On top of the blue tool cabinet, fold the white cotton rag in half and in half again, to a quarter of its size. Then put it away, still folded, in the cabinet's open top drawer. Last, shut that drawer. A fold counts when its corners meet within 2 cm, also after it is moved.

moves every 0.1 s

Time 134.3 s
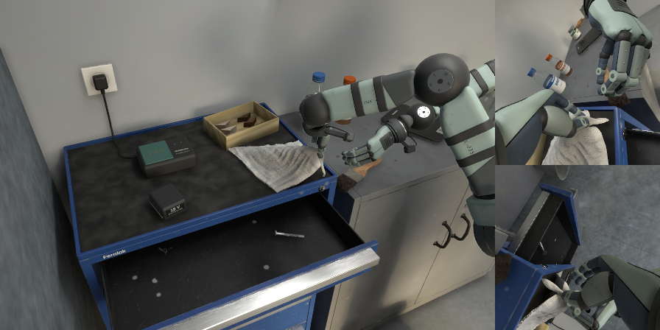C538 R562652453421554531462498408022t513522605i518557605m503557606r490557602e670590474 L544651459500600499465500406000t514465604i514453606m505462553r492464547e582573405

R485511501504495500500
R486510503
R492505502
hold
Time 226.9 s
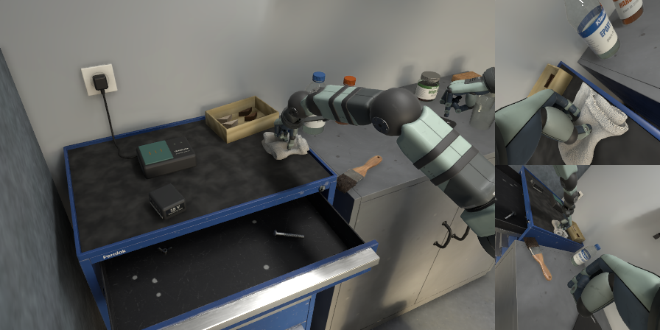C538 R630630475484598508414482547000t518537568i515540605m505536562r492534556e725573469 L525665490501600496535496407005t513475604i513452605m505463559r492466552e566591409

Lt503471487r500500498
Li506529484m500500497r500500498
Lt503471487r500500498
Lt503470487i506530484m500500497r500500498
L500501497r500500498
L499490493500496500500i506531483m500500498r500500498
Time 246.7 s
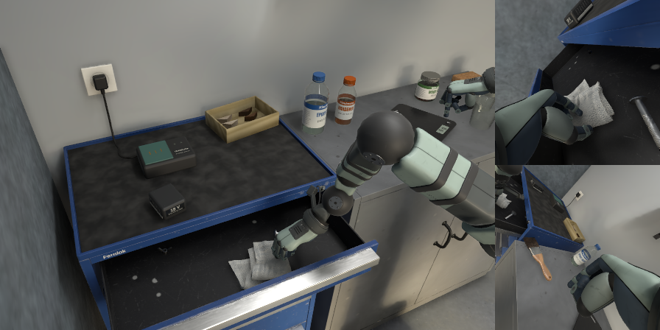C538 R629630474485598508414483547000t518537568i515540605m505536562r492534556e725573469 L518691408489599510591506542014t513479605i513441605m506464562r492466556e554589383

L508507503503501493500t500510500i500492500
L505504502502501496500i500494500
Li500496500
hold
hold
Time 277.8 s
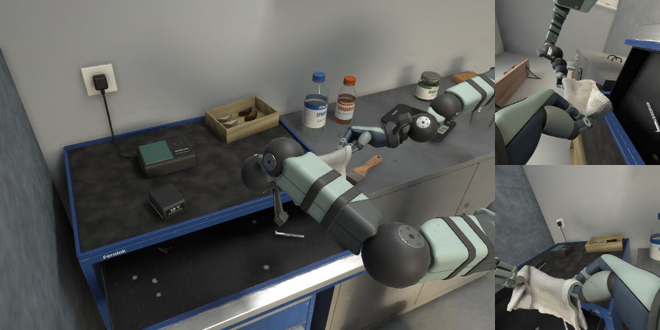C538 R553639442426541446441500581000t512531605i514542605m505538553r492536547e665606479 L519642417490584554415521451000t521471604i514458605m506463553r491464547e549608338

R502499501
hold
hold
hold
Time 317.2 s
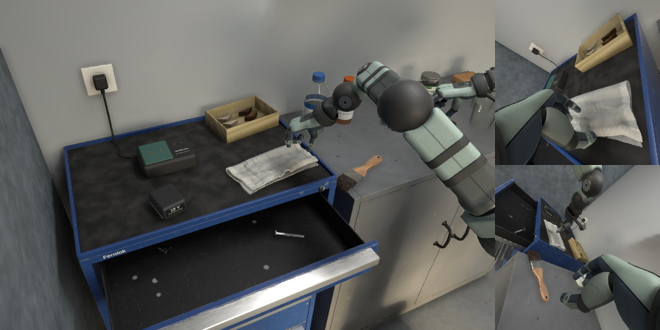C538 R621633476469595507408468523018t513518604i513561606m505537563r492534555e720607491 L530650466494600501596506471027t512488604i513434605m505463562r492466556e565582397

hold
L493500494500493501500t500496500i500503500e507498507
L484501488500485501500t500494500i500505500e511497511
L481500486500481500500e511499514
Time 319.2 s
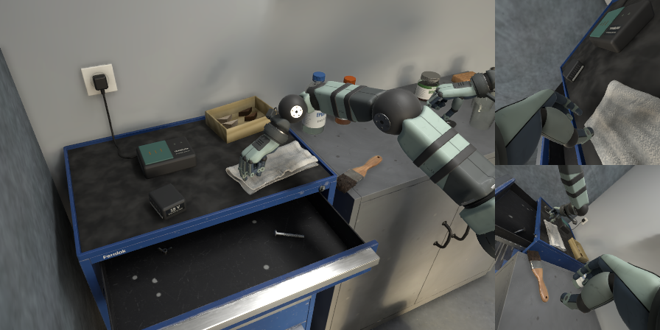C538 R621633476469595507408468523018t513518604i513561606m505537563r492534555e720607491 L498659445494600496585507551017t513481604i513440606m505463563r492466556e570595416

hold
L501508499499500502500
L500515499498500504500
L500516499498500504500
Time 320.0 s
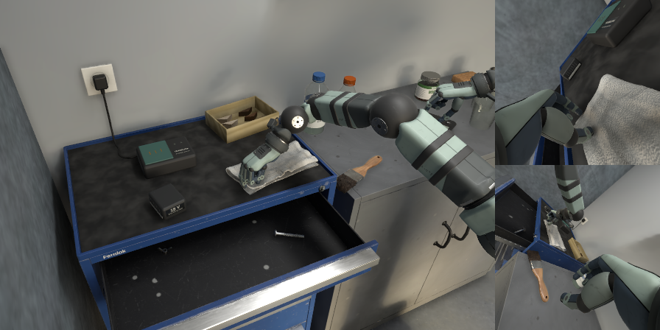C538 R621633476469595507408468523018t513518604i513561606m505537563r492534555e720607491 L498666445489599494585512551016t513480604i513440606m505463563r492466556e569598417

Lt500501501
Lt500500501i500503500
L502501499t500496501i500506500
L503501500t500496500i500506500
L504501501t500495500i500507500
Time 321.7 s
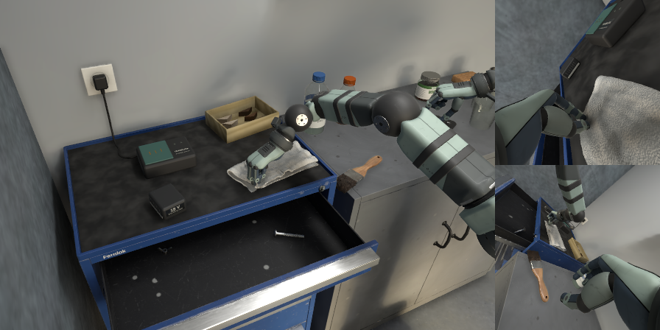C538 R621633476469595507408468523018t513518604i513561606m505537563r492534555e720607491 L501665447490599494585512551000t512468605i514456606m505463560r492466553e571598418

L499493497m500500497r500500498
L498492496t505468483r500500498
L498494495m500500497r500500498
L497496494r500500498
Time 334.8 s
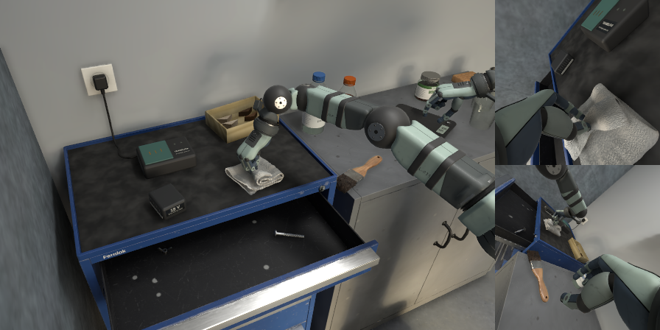C538 R621634476469595507408468523018t513518604i513561606m505537563r492534555e720607491 L498660453511599508579486560000t512472605i514456606m505463554r492464548e570608421

L501495498t500515499i498477500r500502506
L501489498499500502500t501519500i499478500m500500504r500501505
L502483499498500503500t501519500i499478499m500500502r500501505
L504482501497500503500t501508500i500491499m500500502
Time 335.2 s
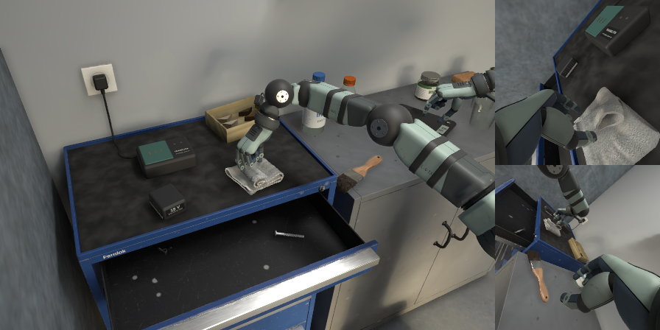C538 R621634476469595507408468523018t513518604i513561606m505537563r492534555e720607491 L498655453508599506579490560030t513490605i513431605m505463559r492466555e571606422

L508485504498500503500t500502500i500498500m500500503
L512489507498500503500t500499500
L513491508498500503500
L509496505
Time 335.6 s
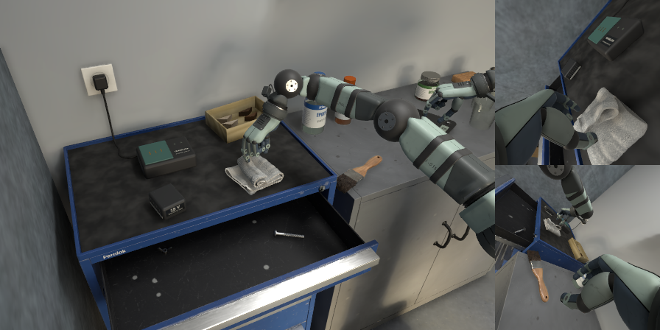C538 R621634476469595507408468523018t513518604i513561606m505537563r492534555e720607491 L502650456504600503580495560030t513490605i513432605m505463562r492466556e575606425

hold
L501500498
hold
hold
hold
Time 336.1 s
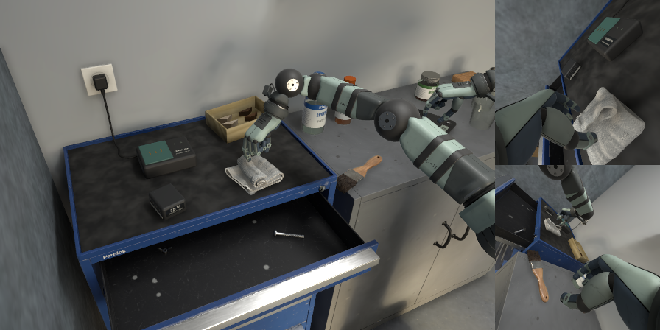C538 R621634476469595507408468523018t513518604i513561606m505537563r492534555e720607491 L502650457504600503580495560030t513490605i513432606m505463562r492466556e576606425

L501503497496500506500e503511506
L501506496491500512500
L501508496489500514500
L500508495490500514500
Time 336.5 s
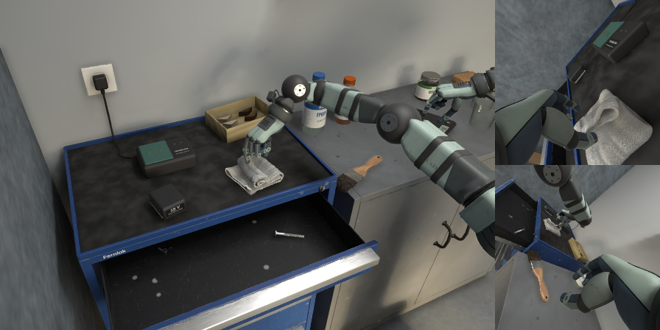C538 R621633476469595507408468523018t513518604i513561606m505537563r492534555e720607491 L502652456493600494579509560030t513490605i513432606m505463562r492466556e579610428

L500510494491500512500
L499510494493500509500
L497511493496500506500
L495510493498500504500
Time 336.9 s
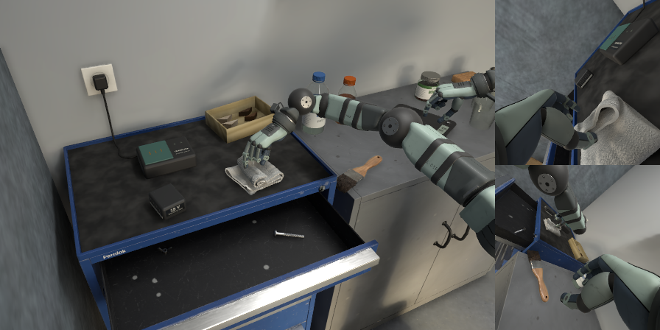C538 R621634476469595507408468523018t513518604i513561606m505537563r492534555e720607491 L500657454477596482576529558030t513490605i513432606m505463562r492466556e581614431

L494508492
L492504491
L491501490
L491500490
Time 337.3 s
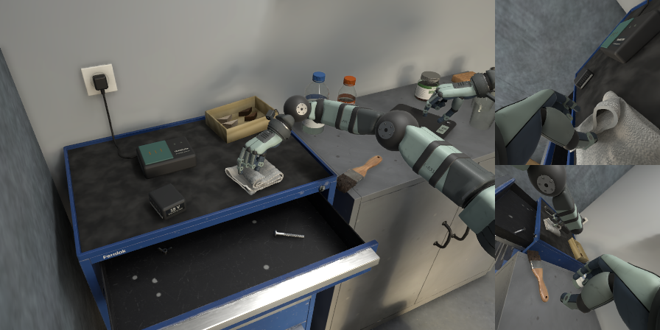C538 R621634476469595507408468523018t513518604i513561606m505537563r492534555e720607491 L496659451475595481576531557030t513490605i513432606m505463562r492466556e579615430

L491499490
L490499490
L490498490
L490498490
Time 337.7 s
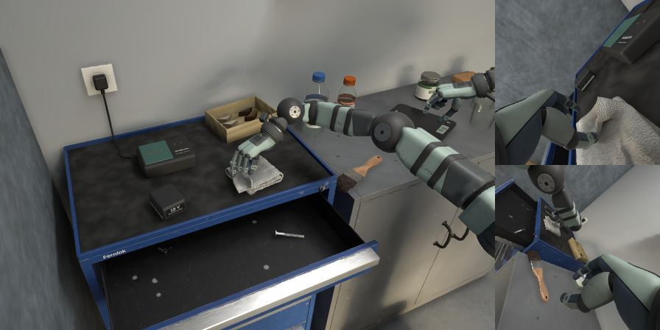C538 R621634476469595507408468523018t513518604i513561606m505537563r492534555e720607491 L491659447475595481576531557030t513490605i513432606m505463562r492466556e576615428

L491495489
L492493490
L496488493501500499500
L500485496501500498500
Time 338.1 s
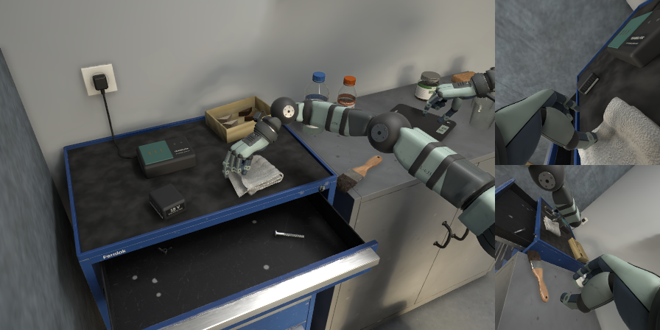C538 R621634476469595507408468523018t513518604i513561606m505537563r492534555e720607491 L488657444475595481576531557030t513490605i513432606m505463562r492466556e574614426

L507486502503500495500
L514489509506500492500
L520492514509500489500
L524496517510500487500
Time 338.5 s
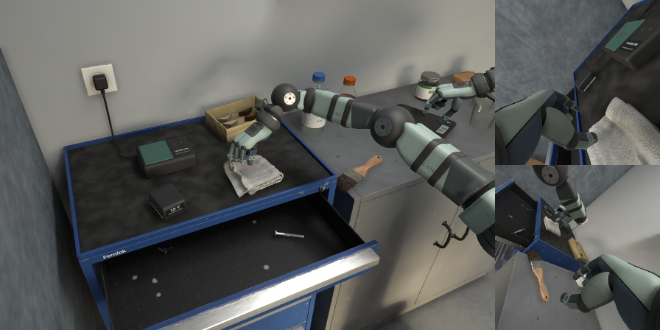C538 R621634476469595507408468523018t513518604i513561606m505537563r492534555e720607491 L493652449487599490579517560030t513490605i513432606m505463562r492466556e574610426

L526499518510500487500
L525500518510500487500
L515499510507500491500
L506499502
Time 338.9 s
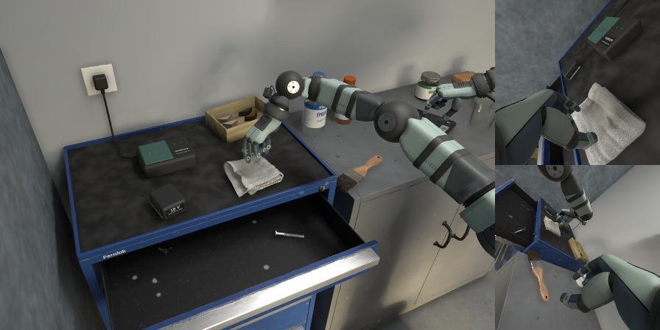C538 R621634476469595507408468523018t513518604i513561606m505537563r492534555e720607491 L502651457504600503580495560030t513490605i513432606m505463562r492466556e575606425

hold
hold
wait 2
L500500497
hold
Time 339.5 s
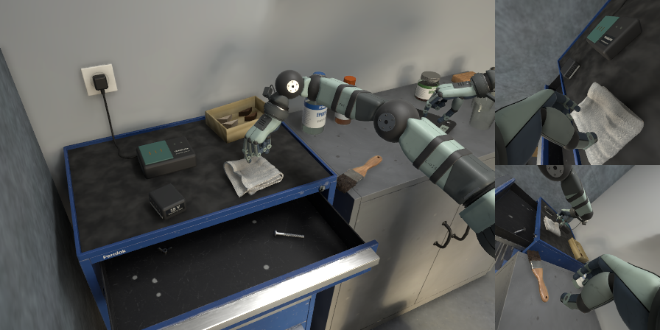C538 R621634476469595507408468523018t513518604i513561606m505537563r492534555e720607491 L502651457504600503580494560030t513490605i513432606m505463562r492466556e575606425

hold
hold
L498502491498501503500t500498500i500502500
L494504485496502506500t500495500i500505500
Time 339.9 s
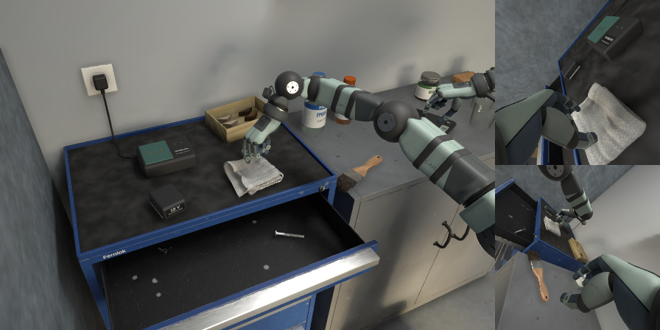C538 R621634476469595507408468523018t513518604i513561606m505537563r492534555e720607491 L501652455503600502580497560029t513489605i513432606m505463562r492466556e575606425

L493504482495502508500e498497497
L493505481495502508500t500496500i500505500
L493505482495502507500t500496500i500505500
L493505482495502507500t500496500
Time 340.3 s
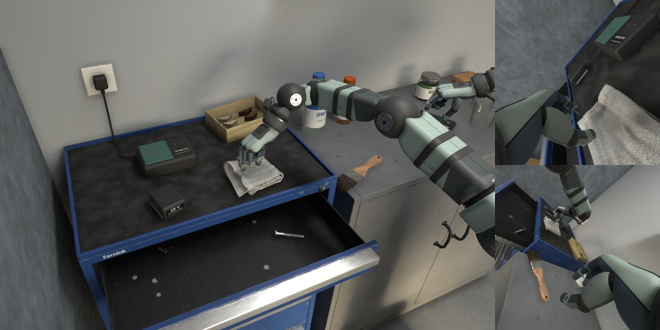C538 R621634476469595507408468523018t513518604i513561606m505537563r492534555e720607491 L497654448492600494581510557021t513484605i513438606m505463562r492466556e574602422

L494506483495502507500t500493499i501508499r500500499
L495508485496502506500t499500500i500501500r500499500
L496509488497501505500t499500500r500499500
L497510491498501504500r500500501
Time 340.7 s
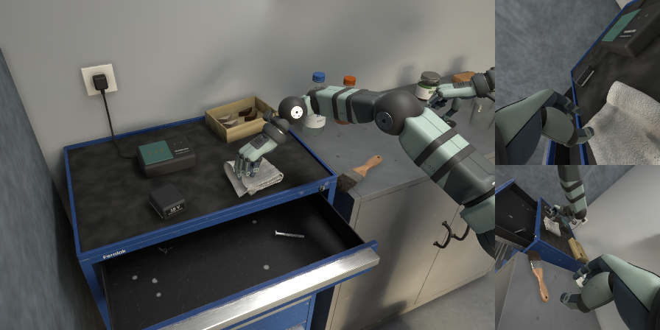C538 R621633476469595507408468523018t513518604i513561606m505537563r492534555e720607491 L494657442483598489581521554016t513481604i513442605m505463562r492466555e572598419

L498511493498501502500
L499511495499500501500
L500510496499500501500r500500499
L501509498
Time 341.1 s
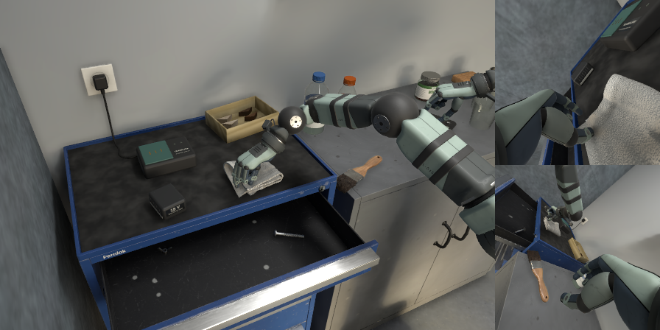C538 R621634476469595507408468523018t513518604i513561606m505537563r492534555e720607491 L493662440480597487581524553017t512481604i513441606m505463562r492466556e571599419

hold
hold
L501501498
Lt500501500
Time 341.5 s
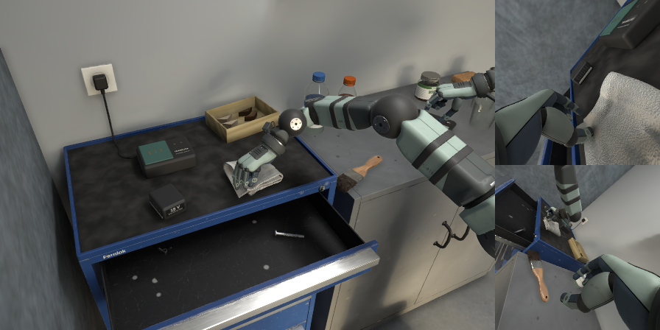C538 R621633476469595507408468523018t513518604i513561606m505537563r492534555e720607491 L493663440480597487581524553016t512480604i513441606m505463562r492466555e571600419

hold
L501500498501500500500t500499500i499502500
L501501499503500496500t500496500i500506500
L502502500505500493500
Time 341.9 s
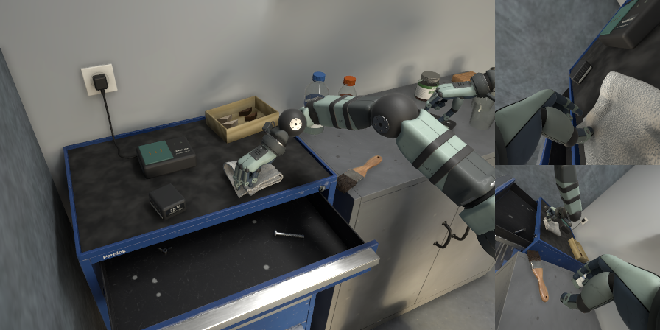C538 R621634476469595507408468523018t513518604i513561606m505537563r492534555e720607491 L493663440482598488582521553013t513479604i513443606m505463562r492466555e570599418

L503502500504500495500t500497501i501506500
L504501500501500498500t500497501i500506500
L504501501t500497500i500506500
L504501501t499496500i500506500
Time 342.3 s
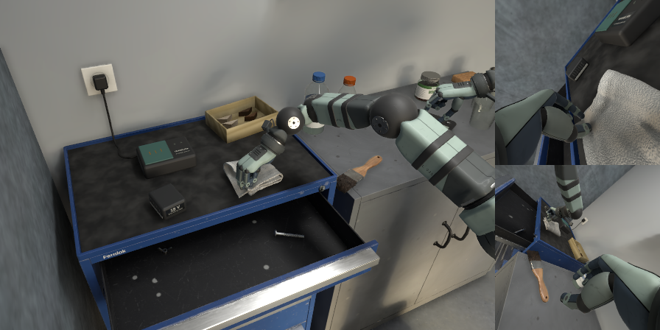C538 R621633476469595507408468523018t513518604i513561606m505537563r492534555e720607491 L495664441487599492583516554005t513474605i513449606m505463562r492466555e569598417

L504501501t500496500i501507499
L504501501i501508499
Lt500496500i501508498
Lt500496500i501506498
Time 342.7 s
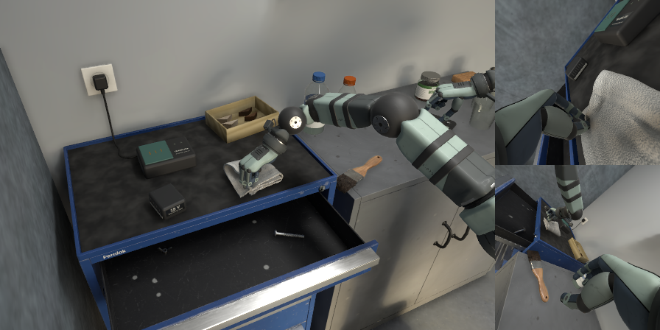C538 R621633476469595507408468523018t513518604i513561606m505537563r492534555e720607491 L496664442487599491583516554000t513469604i514454606m505463562r492466555e570598417

Li501503499
Lt499495500i500502500
Lt499494500
L501500499t500494499i500502499
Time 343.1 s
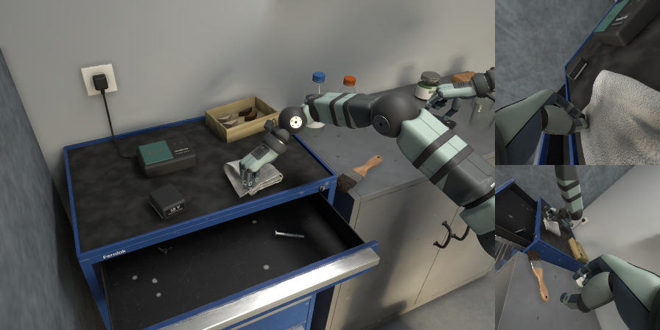C538 R621634476469595507408468523018t513518604i513561606m505537563r492534555e720607491 L496664442487599491583516554000t513466606i513453606m505463562r492466555e570598417

L500497498t500493499i501505499
L498494497t501486494i503516494m500500499r500500499
L496494496t503475488i506527487m500500497r500500497
L495495496t504470482i506532481
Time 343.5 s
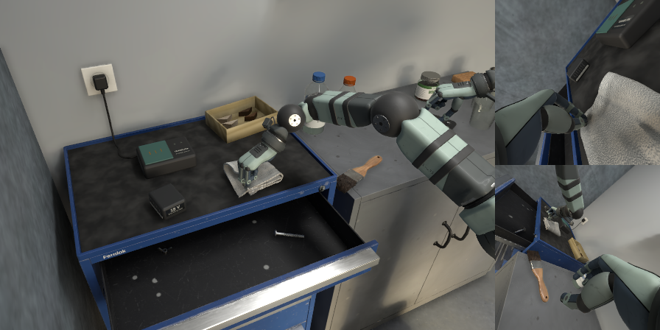C538 R621634476469595507408468523018t513518604i513561606m505537563r492534555e720607491 L495662441487599491583516554000t509461604i514457605m505463560r492466553e570597417

L495497495t506471483m500500497r500500498
L495498495t509475485i506526483m500500497r500500498
Lt508479490i503515489m500500498r500500498
Li503512491m500500498r500500498
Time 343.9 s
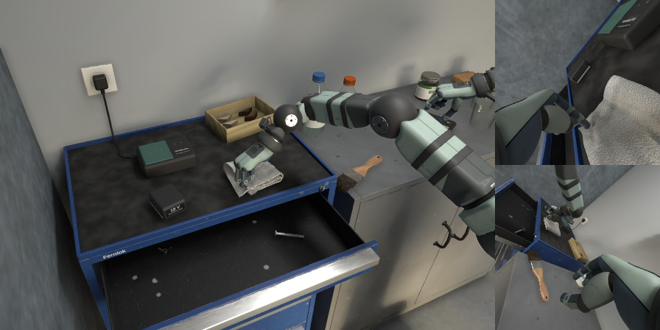C538 R621633476469595507408468523018t513518604i513561606m505537563r492534555e720607491 L493662440487599491583516554000t507453600i517473598m505461558r492466551e569598417

Lm500500498r500500498
Lt509478488i503513490m500500498r500500498
Lt510476487i503514489m500500498r500499498
hold
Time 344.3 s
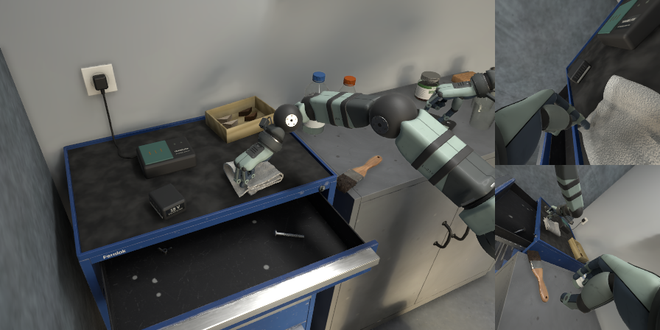C538 R621633476469595507408468523018t513518604i513561606m505537563r492534555e720607491 L493662440487599491583516554000t506452601i518476596m505458558r492465548e569598417

L501499499m500501499r500499499
L501499500i502510492r500499499
hold
Lm500502499
hold
hold
hold
hold
Lt510479488
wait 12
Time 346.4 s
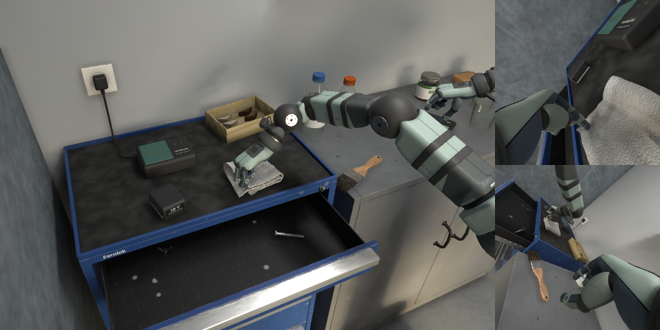C538 R621634476469595507408468523018t513518604i513561606m505537563r492534555e720607491 L493662441487599491583516554000t507450600i518477596m505457558r492464547e569598417

hold
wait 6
L499494497
L498489496
L497486496
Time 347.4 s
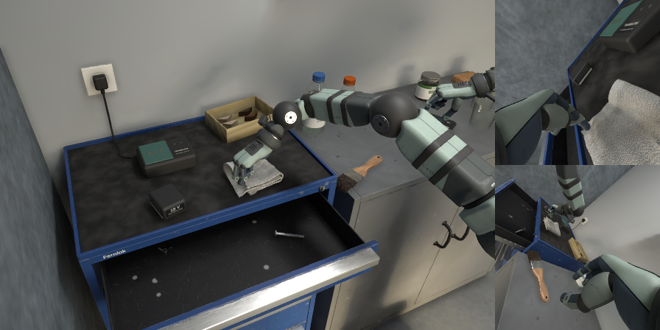C538 R621634476469595507408468523018t513518604i513561606m505537563r492534555e720607491 L492659440487599491583516554000t507450600i518477596m505457558r492464547e569597416

L498487497
L499492498
Lt506512504i497481509m500503500r500500502
Lt505514504m500505502r500501504
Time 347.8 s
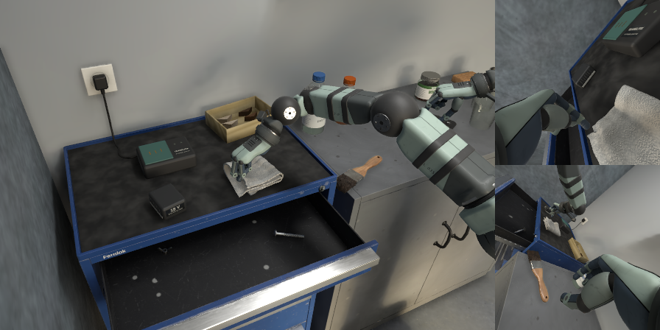C538 R621634476469595507408468523018t513518604i513561606m505537563r492534555e720607491 L491656440487599491583516554000t507453601i517471599m505458559r492464548e570597416

Lt505513503i498482509m500505503r500502505
Lt504509502m500504502r500501505
L502499498t503502500i501495503
L504498500501500499500t503508502i500491504r500500502
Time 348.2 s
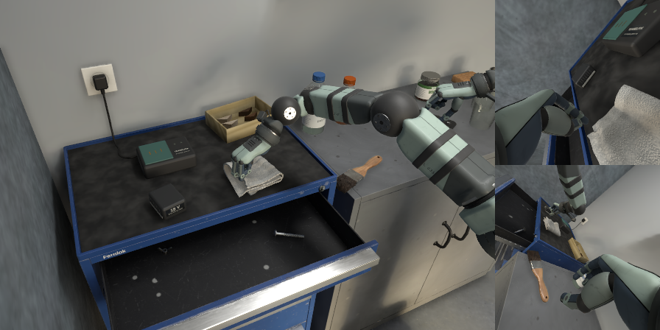C538 R621634476469595507408468523018t513518604i513561606m505537563r492534555e720607491 L491656440487599491583516554000t507458601i516464603m505463561r492466554e570597416

L506498502t502520503i500480505m500500501
L507498502501500499500t501526502i499475503r500500501
L508498503t503522501i499478502r500500501
L508498503i498484499
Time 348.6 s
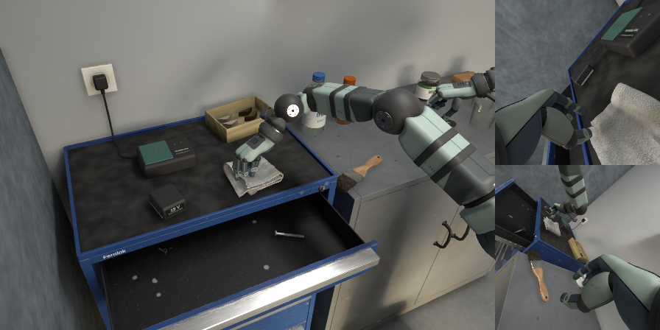C538 R621634476469595507408468523018t513518604i513561606m505537563r492534555e720607491 L494655441488599493583514554019t510483604i515439608m505463562r492466555e570595416

L507498503t502505500i498494498
L507498503
L507498502t501501501
L505498501
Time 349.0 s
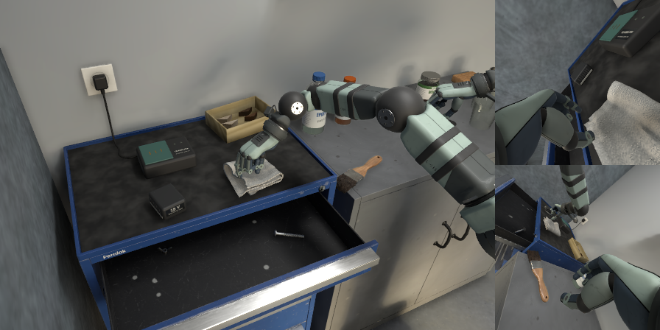C538 R621634476469595507408468523018t513518604i513561606m505537563r492534555e720607491 L496655443488599493583514554024t511486604i514435606m505463562r492466555e572595417

hold
L501500498t501499501i499501500
Lt501499500
hold
hold
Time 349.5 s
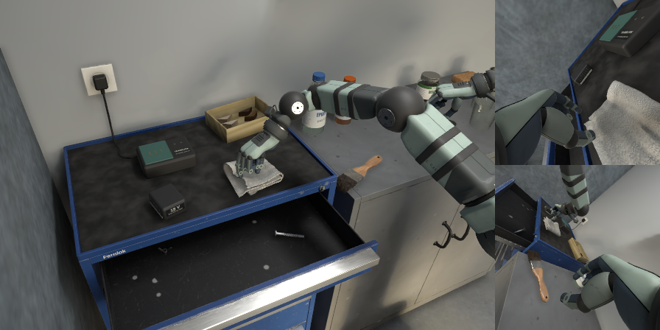C538 R621634476469595507408468523018t513518604i513561606m505537563r492534555e720607491 L496655443488599493583514554023t512485604i513436606m505463562r492466555e572595417

L499506498499500502500
L497512498498500503500
L497515498498500503500
L498513499499500502500
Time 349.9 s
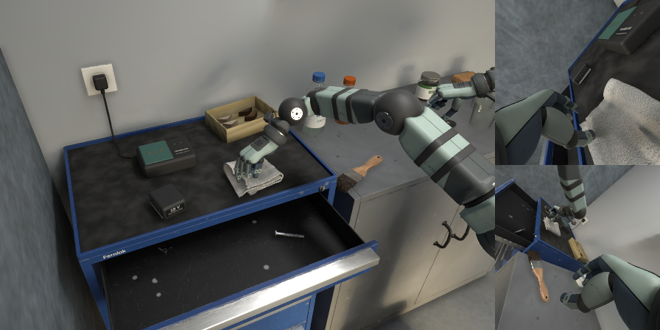C538 R621634476469595507408468523018t513518604i513561606m505537563r492534555e720607491 L495659443485598490582518554023t512485604i513436606m505463562r492466555e572597418

L500512499499500501500
L501510498
L501506498
hold
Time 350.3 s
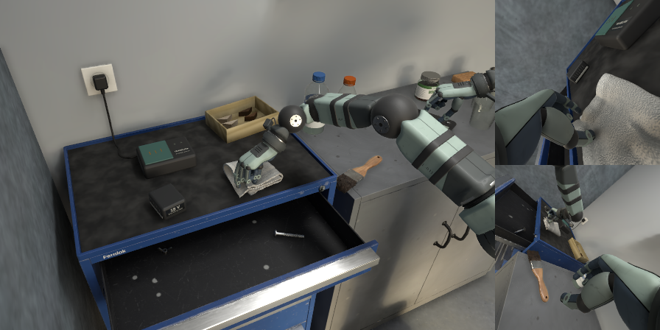C538 R621633476469595507408468523018t513518604i513561606m505537563r492534555e720607491 L495663443484598489582519554023t512485604i513436606m505463562r492466555e571600419

hold
L500496501
L500492504
L499493506t501501501
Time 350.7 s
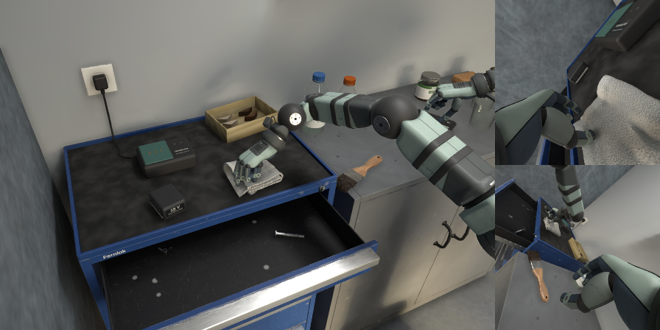C538 R621634476469595507408468523018t513518604i513561606m505537563r492534555e720607491 L495662444485598489582519554023t512485604i513436606m505463562r492466555e572601420

L499498506
L500504505t501500500
L501507503
hold
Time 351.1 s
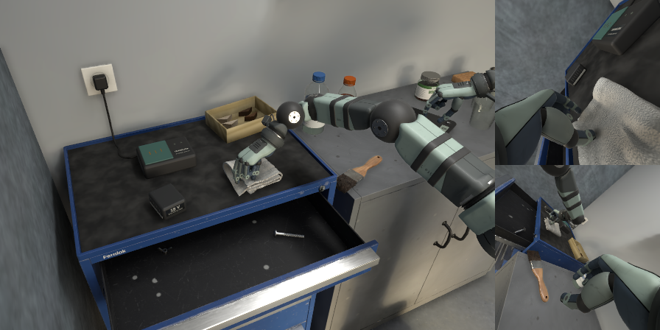C538 R621634476469595507408468523018t513518604i513561606m505537563r492534555e720607491 L494663446485598489582519554023t513485605i513436606m505463562r492466555e572605422

L501501499t500501500
hold
hold
L501501499502500498500t500499500i500503500
L502502500504500495500t501495500i500506500
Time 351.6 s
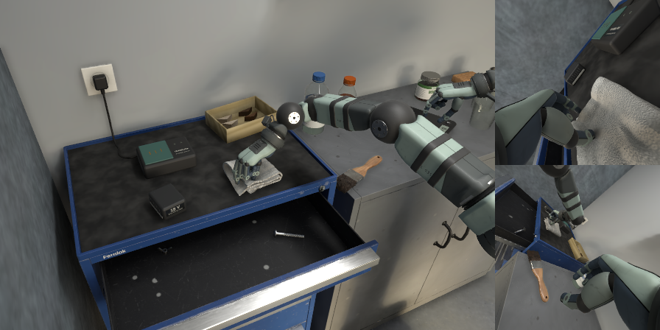C538 R621634476469595507408468523018t513518604i513561606m505537563r492534555e720607491 L494663447485598490582517554022t512484604i513437606m505463562r492466555e572605422

L503501500t501496500
L504501499t501496500i500506499
L504501500500500500500t501497500i500506500
L504500500t500497500i500505500
